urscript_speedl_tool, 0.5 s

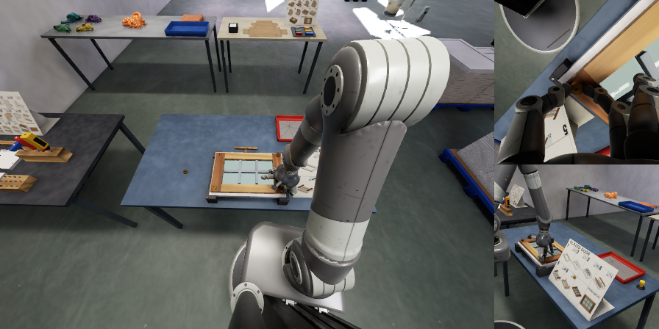R 177 760 353, 0 100 0, -66 0 75, 18, tips 0 -21 175, 30 107 171, 0 20 178, -30 107 171. Base. Head 11 57. Camera 1680, 0 84 54, 100 0 0

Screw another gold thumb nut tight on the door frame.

speedl(in_tool([0.001, 0.000, 0.000, 0.00, 0.00, 1.41]), a=5)
rq_move(221)
set_thumb([0.000, -0.033, 0.011])
set_index([0.000, 0.002, -0.002])
set_middle([0.000, 0.052, 0.021])
set_ring([0.000, 0.000, 0.000])
set_base([0.000, 0.000, 0.000])
set_head([0.00, 0.00])
